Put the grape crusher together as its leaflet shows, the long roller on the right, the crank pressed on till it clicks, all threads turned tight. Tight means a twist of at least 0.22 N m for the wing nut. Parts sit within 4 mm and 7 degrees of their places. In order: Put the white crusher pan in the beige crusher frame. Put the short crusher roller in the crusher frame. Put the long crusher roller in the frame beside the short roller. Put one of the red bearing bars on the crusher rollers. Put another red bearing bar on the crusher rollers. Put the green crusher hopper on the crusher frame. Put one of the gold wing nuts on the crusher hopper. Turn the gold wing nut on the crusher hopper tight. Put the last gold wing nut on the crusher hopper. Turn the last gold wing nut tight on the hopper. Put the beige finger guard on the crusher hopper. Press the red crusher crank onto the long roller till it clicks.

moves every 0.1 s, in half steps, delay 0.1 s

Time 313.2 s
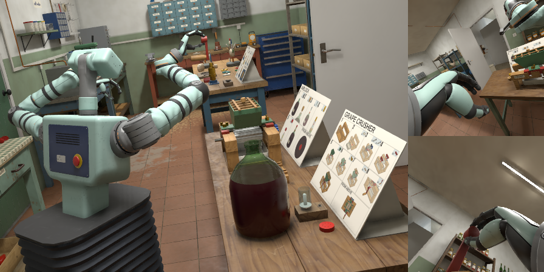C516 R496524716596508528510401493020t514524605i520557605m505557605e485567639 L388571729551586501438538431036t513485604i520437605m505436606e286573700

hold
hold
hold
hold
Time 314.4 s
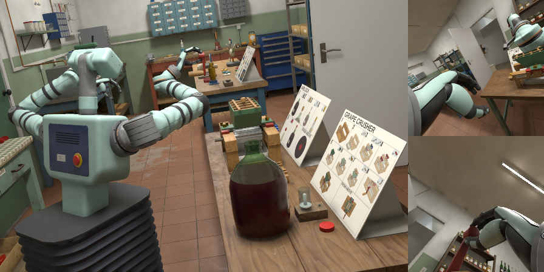C516 R490543719596508528510401493020t514524605i520557605m505557605e483579645 L388571730551586501438538431036t513485604i520437605m505436606e284573703

R470594495e484570507
R471592493498502500500
R470592489
R471590483500502498500
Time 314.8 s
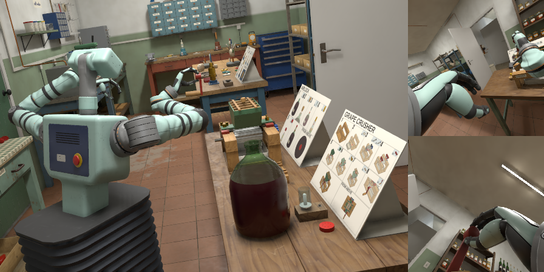C516 R483565718596508527510401494020t514524605i520557605m505557605e480594646 L388571730551586501438538431036t513485604i520437605m505436606e285574703

R474590478500502498500e484568488
R480590471498502498500i498494498m501492497e490564481
R485590466e491566475
R494590462498502498500e493572468
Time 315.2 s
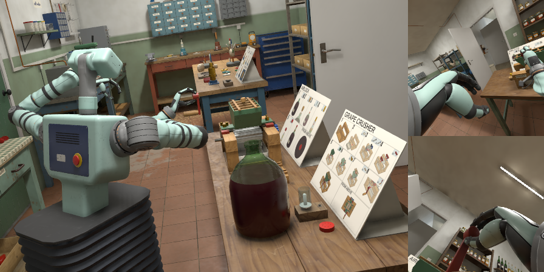C516 R477586714596506527508400494020t514524605i520556605m505557605e477610643 L388571730551586501438538431036t513485604i520437605m505436606e285573703

R505590460497504497500e495572460
R513590462
R518588463498502498500
R524590466497502497500
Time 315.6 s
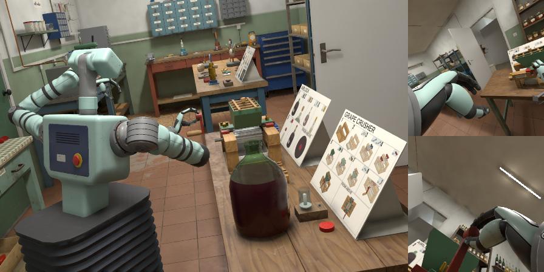C516 R479607706597505525506400496020t514524605i519556605m506557605e476626634 L388571730551586501438538431036t513485604i520437605m505436606e285574703

R525590471
R526582477498502500500
R525572481498504498500e478540470
R518556485i500495500m500493498
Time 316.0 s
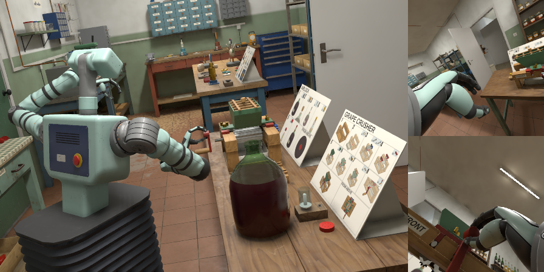C516 R484627700597503524504400498020t514524605i519556605m506557605e475636625 L388571730551586501438538431036t513485604i520437605m505436606e285574703

R513538489
R508518492
R503504497
hold
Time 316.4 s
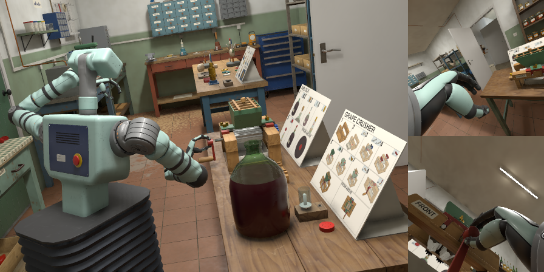C516 R487635698597503523504400498020t514524605i520556606m506557605e472641621 L388571730551586501438538431036t513485604i520437605m505436606e285574703

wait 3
R501496496
hold
R501496496
hold
R501496496
hold
R502496498
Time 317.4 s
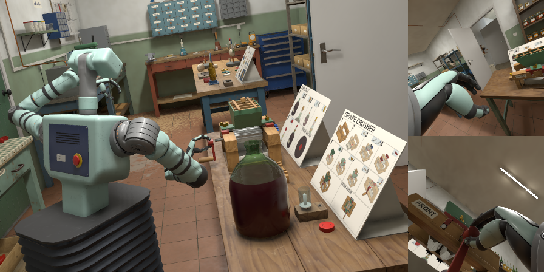C516 R487635698597503523504400498020t514524605i520556606m506557605e472641621 L388571730551586501438538431036t513485604i520437605m505436606e285574703

R508494500504496501500
R512492501506494501500
R518494500506496501500
R521496499
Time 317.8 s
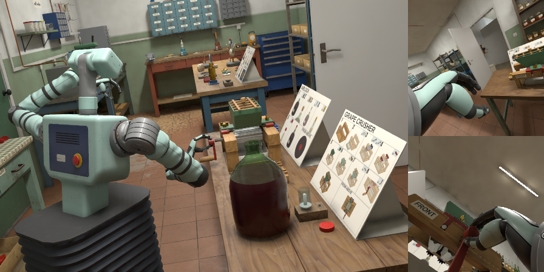C516 R488634699597503525504400496020t514524605i520556606m506557605e473641620 L388571730551586501438538431036t513485604i520437605m505436606e285574703

R521496499
R519498498
R513498499 L501496496
hold
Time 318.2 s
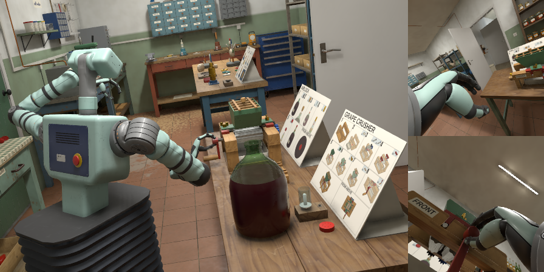C516 R493634699596503526504400495020t514524605i520556606m506557605e475640620 L388571730551586501438538431036t513485604i520437605m505436606e285574703

hold
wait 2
R505498497t503522492i498490496m499488495
R511498498t504531486i498485494m498483492
R515498499t504532485
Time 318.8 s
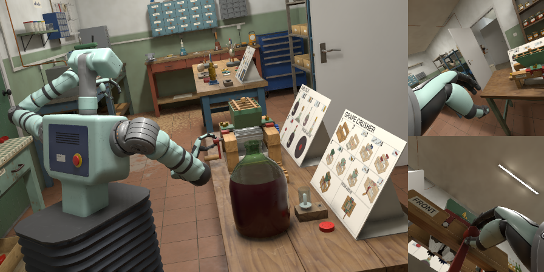C516 R493634699596503526504400495020t514524605i520556606m506557605e476639620 L388571730551586501438538431036t513485604i520437605m505436606e285573703

R515498497i498485495
R519498498
R521498499500500500500
R521498499
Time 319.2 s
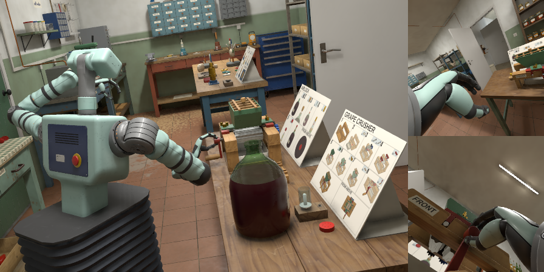C516 R494634699596503526504400495019t515525605i520556605m504557605e476639620 L387571730551586501438538431036t513485604i520437605m505436606e285573703

Rt502532485m500485494
hold
hold
R515498497
R509498498
